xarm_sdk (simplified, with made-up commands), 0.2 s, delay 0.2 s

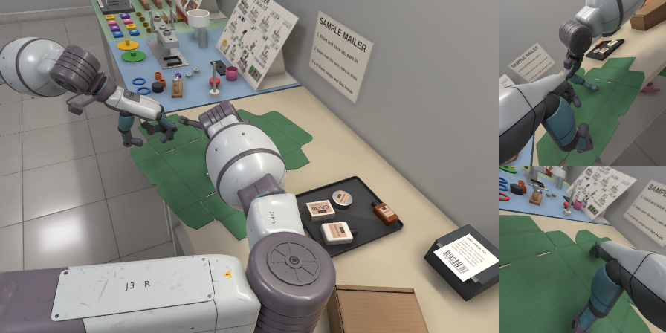R 805 10 -2, -2 10 -99, 91 42 3, 119, tips 22 -45 130, 30 160 130, 6 160 131. L 619 93 90, 10 -5 -99, -84 54 -11, 25, tips 24 -26 133, 25 -90 135, 8 -54 93. Base. Camera 285 -591 690, 53 51 -68, 73 -68 6
right.set_servo_cartesian([805.4, 9.6, -2.1, 178.4, -5.5, 115.0])
right.set_gripper_position(850)
right.move_thumb(21.6, -44.7, 129.8)
right.move_index(29.9, 159.8, 130.2)
right.move_middle(6.3, 160.2, 131.3)
left.set_servo_cartesian([618.9, 93.3, 90.4, -173.6, 0.4, -122.7])
left.set_gripper_position(182)
left.move_thumb(23.8, -26.2, 132.8)
left.move_index(24.7, -90.0, 135.2)
left.move_middle(8.4, -54.1, 92.9)
base.move(0.0, 0.0, 0.0)

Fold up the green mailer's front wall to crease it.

right.set_servo_cartesian([805.7, 9.2, -16.2, 177.1, -5.7, 115.0])
right.move_thumb(21.5, -34.9, 136.6)
right.move_index(29.8, 159.4, 131.0)
right.move_middle(6.5, 156.3, 134.0)
left.set_servo_cartesian([586.4, 95.9, 25.5, -173.6, 0.3, -122.7])
left.set_gripper_position(179)
left.move_thumb(24.2, -26.3, 133.3)
left.move_index(24.3, -90.0, 135.2)
left.move_middle(7.9, -54.0, 92.7)
